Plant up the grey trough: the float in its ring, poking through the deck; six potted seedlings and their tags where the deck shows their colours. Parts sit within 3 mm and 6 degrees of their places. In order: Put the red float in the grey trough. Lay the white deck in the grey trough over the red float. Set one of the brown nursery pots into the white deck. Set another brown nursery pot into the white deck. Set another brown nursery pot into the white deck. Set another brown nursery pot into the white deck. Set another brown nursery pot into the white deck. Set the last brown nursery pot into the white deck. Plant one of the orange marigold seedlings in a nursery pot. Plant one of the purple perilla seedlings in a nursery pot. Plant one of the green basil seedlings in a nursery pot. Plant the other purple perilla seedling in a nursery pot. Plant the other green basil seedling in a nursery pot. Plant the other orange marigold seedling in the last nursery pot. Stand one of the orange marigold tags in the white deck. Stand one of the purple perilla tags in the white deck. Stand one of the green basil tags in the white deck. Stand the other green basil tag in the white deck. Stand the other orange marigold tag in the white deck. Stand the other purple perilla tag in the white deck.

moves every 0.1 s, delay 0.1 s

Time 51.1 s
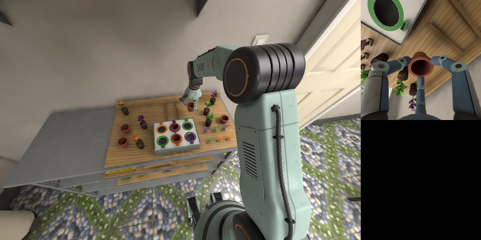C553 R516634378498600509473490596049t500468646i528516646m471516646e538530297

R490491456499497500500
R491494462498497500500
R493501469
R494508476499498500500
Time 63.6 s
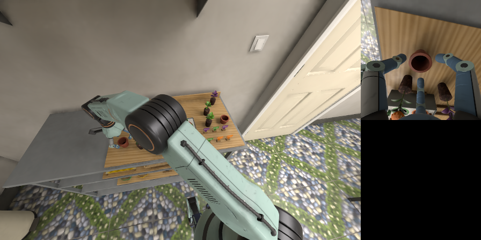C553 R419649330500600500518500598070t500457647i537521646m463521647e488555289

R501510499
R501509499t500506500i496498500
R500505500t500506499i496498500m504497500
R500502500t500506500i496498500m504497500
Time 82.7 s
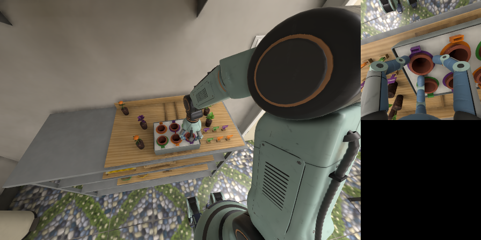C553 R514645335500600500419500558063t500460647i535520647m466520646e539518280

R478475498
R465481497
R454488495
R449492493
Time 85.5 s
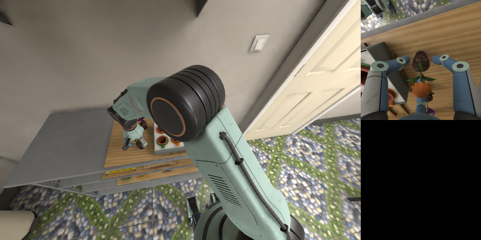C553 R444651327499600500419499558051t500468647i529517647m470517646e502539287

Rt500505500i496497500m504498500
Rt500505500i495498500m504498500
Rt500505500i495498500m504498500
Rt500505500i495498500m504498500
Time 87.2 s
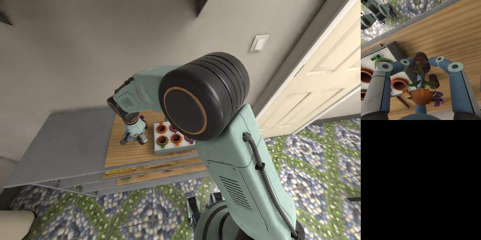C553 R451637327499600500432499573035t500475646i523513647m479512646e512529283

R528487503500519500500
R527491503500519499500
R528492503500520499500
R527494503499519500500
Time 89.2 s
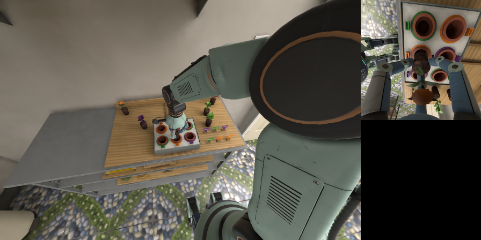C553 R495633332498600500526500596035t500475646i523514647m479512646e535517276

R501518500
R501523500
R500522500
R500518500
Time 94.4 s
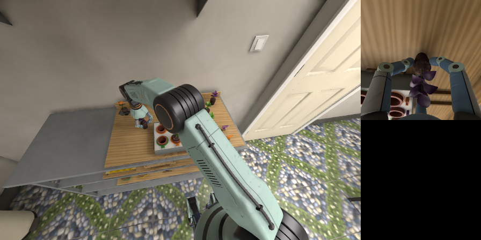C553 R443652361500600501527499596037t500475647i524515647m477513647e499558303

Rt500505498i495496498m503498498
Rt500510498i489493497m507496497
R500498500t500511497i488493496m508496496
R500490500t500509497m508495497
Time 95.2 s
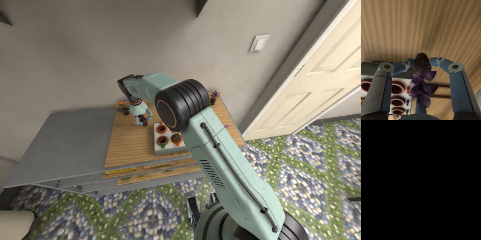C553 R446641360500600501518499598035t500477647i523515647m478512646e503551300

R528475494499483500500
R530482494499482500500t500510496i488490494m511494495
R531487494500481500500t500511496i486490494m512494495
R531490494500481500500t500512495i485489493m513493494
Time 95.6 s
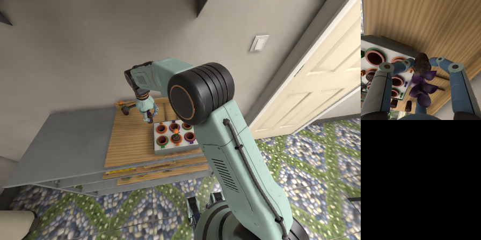C553 R459632357499600500490500600034t500477647i523514647m479512646e512539296

R531492494499481500500
R531493494499481500500
R532494494500481500500i486490493
R531494494500482500500
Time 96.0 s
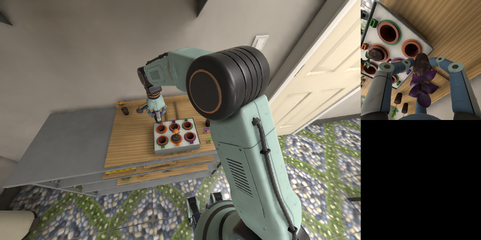C553 R473629355498600500462500593034t500477647i523514647m479512646e521531292

R532494494499482499500
R530496494499483499500
R528498495500485500500
R523503495500487500500
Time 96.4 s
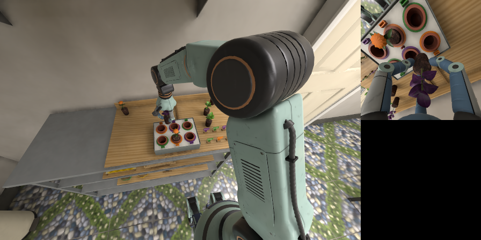C553 R486628352499600499440500580034t500477647i523514647m479512646e528526288

R519508496500490500500t500510496i488491495m510495496
R512512498500493499500t500509497i490491496m509496497
R507514499500496499500t500508497i490492496m508496497
R503509499
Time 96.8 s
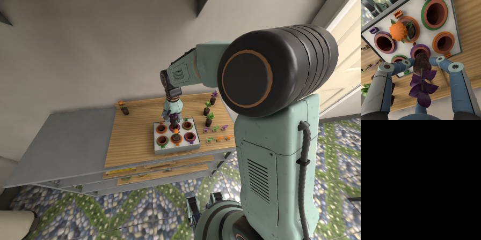C553 R492633351499600498431501572034t500477647i524514647m479513646e530525288

R501503500500499500500
hold
hold
R500508501
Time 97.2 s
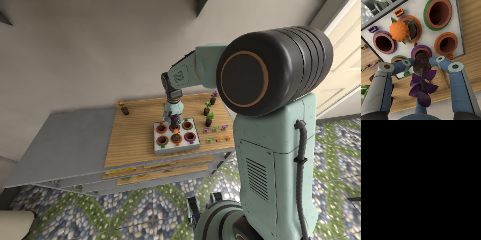C553 R492633351499600498430501572035t500477647i524514647m479513646e530525288

R500517501
R500522501
R500522500
R500518500
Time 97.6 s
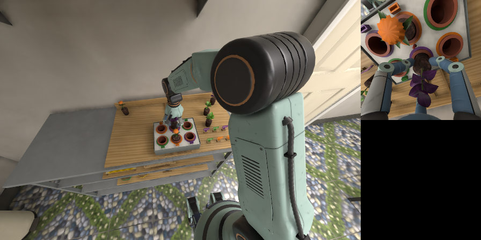C553 R492642351499600498430501572035t500477647i524514647m479513646e528529292

R500512500
R500506500
hold
R501501499500499500500t500509496i488491494m509495496
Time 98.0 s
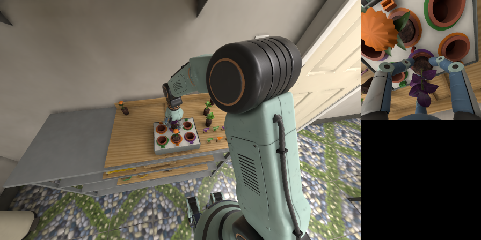C553 R492645351499600499430501572034t500477647i524514647m479512646e527530293

Rt500511496i486490494m511494496
R500501500500500500500i485489493m512493495
hold
R500501500t500509497i489492496m509495497
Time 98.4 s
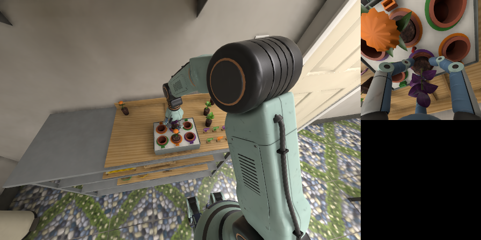C553 R492645351499600499430500571034t500476647i524514647m479512646e527530293

Rt500503499i496498499m503499499
R500500500t500499500i501501500m499501500
R500499500t500497500i503502500m497502500
R500497500t500495500i504502500m496503500
R500490500t500482499i514508499m485509500
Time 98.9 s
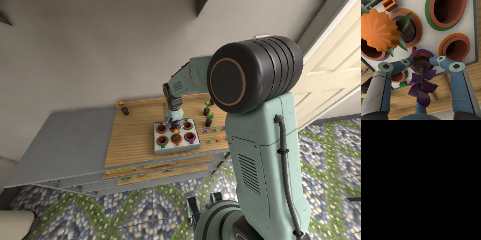C553 R493645351499600499430500571041t500473647i526515647m477514646e528529293

R500481500t500481500m485509501
R500471500t500486500i510506500
R501464500t500495500i504502500m494503500
R506459502500497500500
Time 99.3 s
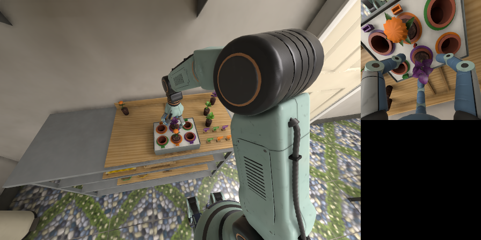C553 R493633351499600499430500571073t500455647i539522647m462522647e530525288

R514458505500494500500
R530474508500489500500
R543492512500484500500
R549504514500482500500
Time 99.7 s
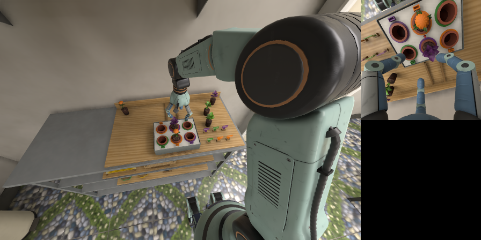C553 R505621355499600499419500559074t500455647i539522647m461522647e537521284

R549507514501482499500
R548508513501481499500
R548508513501481499500
R546507513501483499500
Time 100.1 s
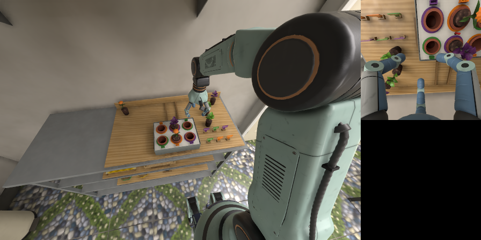C553 R526625361499600499406500534074t500455647i539522647m461522647e543521287

R542507512500485499500
R537508510500487499500
R530508508501489499500
R522510506501492500500
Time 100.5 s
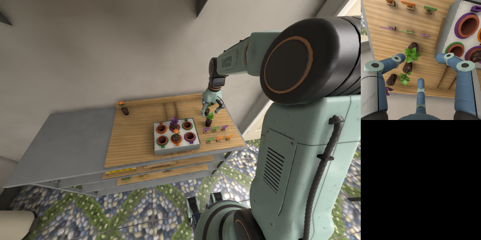C553 R542628365500600500401500514074t500455647i539522647m461522647e547523290

R514511504500495500500
R507507502
R502502501
hold
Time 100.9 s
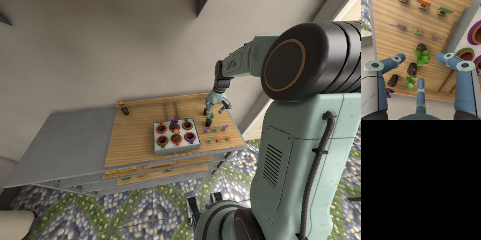C553 R546631366500600499400500509074t500455647i539522647m461522647e549525292

hold
R499509498501500499500t500505500i496498500m504498500
R499519496
R499527497t500505500i496498500m504498500
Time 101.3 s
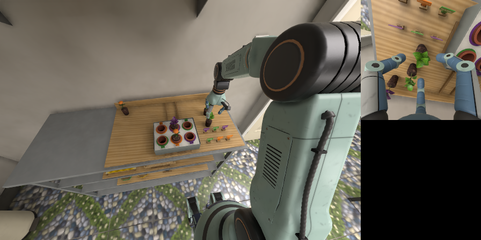C553 R546635365501600500400501509068t500459647i537521647m464521647e548525293

R500531498t500506500i496497500m504497500
R500531499t500506500i496497500m504497500
R500527500t500506500i496497500m504497500
R500520500t500506500i496498500m504498500
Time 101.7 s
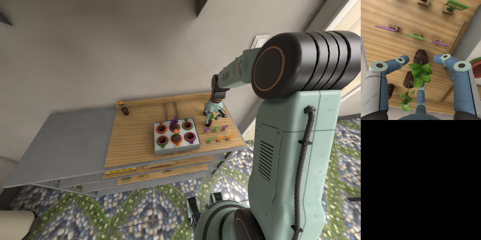C553 R546648365501600500400501509057t500465647i532518647m468518647e548530299

R500515500t500506500i495498500m504498500
Rt500506500i495498500m504498500
R500502500t500506500i496498500m504498500
Rt500506500i496497500m504498500
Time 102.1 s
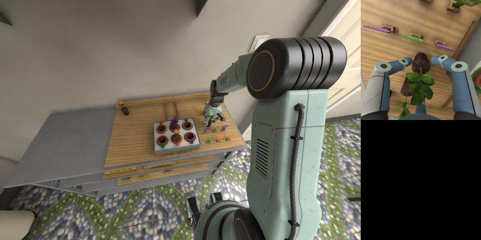C553 R546652365500600500400500509045t500473647i527516647m472516647e548531301

Rt500506500i496497500m504498500
Rt500506500i496497500m504498500
Rt500506500i496498500m504498500
Rt500503499i497499499m502499499
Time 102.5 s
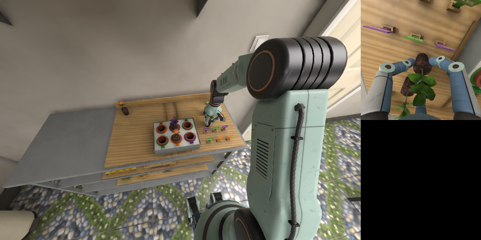C553 R546652365500600500400500509036t500479648i524514647m475515647e548531301

Rt500506497i492495497m507495497
Rt500510495i487492494m513492494
Rt500511495i486491494m514491494
R500498500i486492494
R499490500
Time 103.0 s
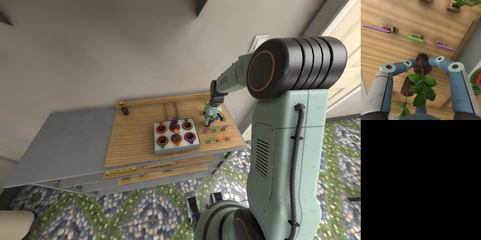C553 R546652365500600500400500509034t500479647i523513646m476514646e548531301

R497480500500499500500
R490472497500497500500
R480469494500495500500
R467472490500492500500
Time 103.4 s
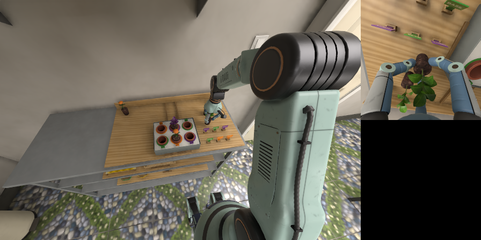C553 R543642364501600501400500506034t500479647i523513646m476514646e546526294

R458477487499490500500
R456483487499490500500
R458488488499491500500
R464492489499492500500
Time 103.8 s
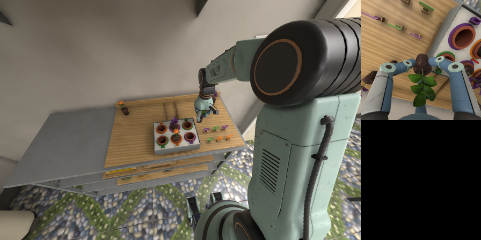C553 R525633359501600500400501492034t500479647i523513646m476514646e541523288

R472496491499494501500
R479501494500496501500
R485504496500497500500
R492504498
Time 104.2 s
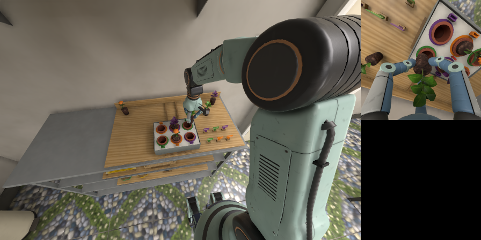C553 R514632355501600500401501484034t500479647i523513646m476514646e537523287

hold
R500500500500500501500
hold
hold
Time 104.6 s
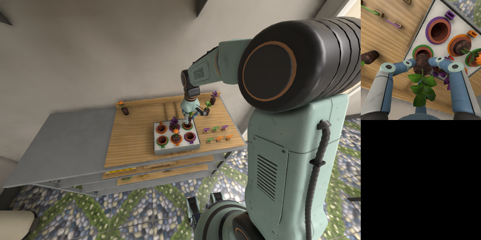C553 R513633355501600500401501483034t500479647i523513646m476514646e537523287

R499509499
R499518498499500500500m514493495
R499523498
R500522499
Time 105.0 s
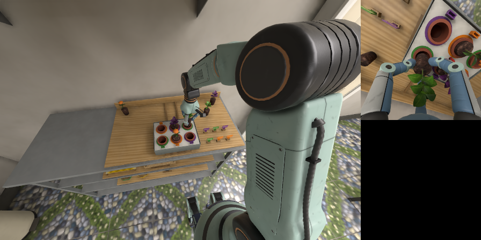C553 R512638354501600499401501483034t500479646i523513646m476514646e536525290

R500519499
R500512500
R500506500
R500502500
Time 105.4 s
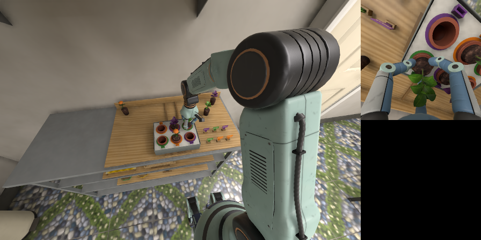C553 R512645354501600499401500483034t500480646i523513646m477514646e535527293

hold
R500501500500501499500
hold
R500501500500500500500
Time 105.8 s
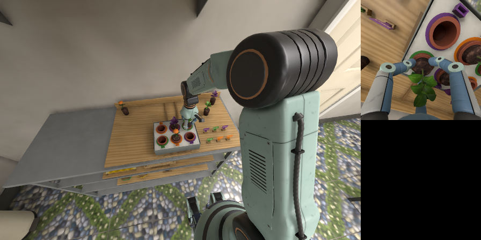C553 R512645354501600499401501484034t500480646i523513646m477514646e535527293

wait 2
Rt500507497i489494496m510494496
R500500500t500503499i496498499m503498499
R500499500t500499500i501501500m499501500
R500497500t500497500i503502500m497502500
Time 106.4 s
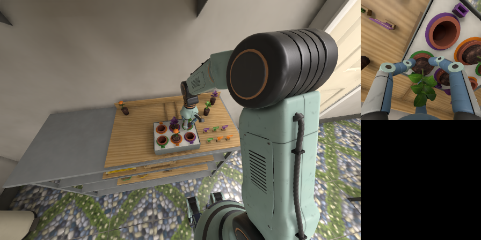C553 R512645354501600499401501484036t500479647i524514647m476515646e535527293

R500490500t500495500i504502500m496502500
R500482500t500479500i514508500m485508500
R500473500t500478500i514508500m485508500
R500466501t500484500i510506500m490505500
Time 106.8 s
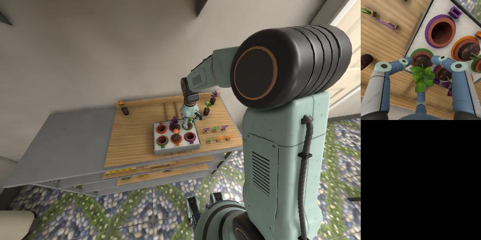C553 R512637354501600499401501484064t500461647i535520647m465521647e537524289

R502460503
R507458508
R518470521500501500500
R528487534
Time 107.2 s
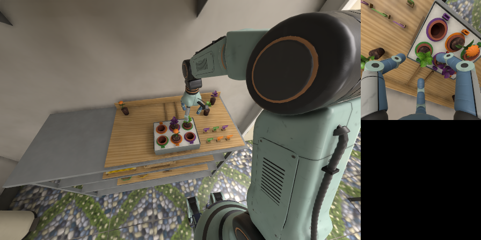C553 R516621359501600500401501484073t500456647i539522647m461523646e540521286

R532500541500502500500
R533506542501502500500
R534507541502502500500
R534506541
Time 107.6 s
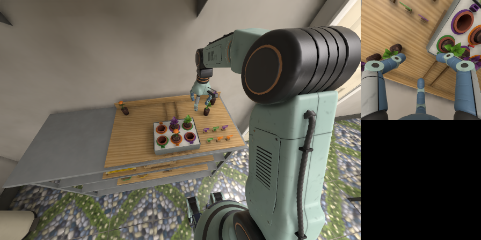C553 R530622377500600500401500487073t500456647i539522647m461522646e543529297

R533507540502501500500
R533507541502502500500
R533507541502502499500
R532507539502502499500
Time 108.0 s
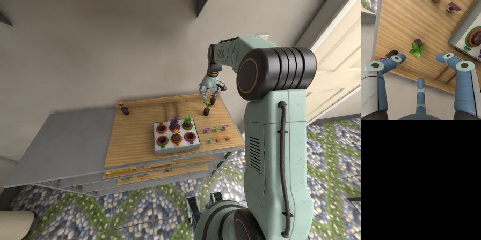C553 R545625394501600501401501489073t500456647i539522647m461522646e548541310

R530506536
R527506533501501500500
R523506529502501500500
R519507524502501500500
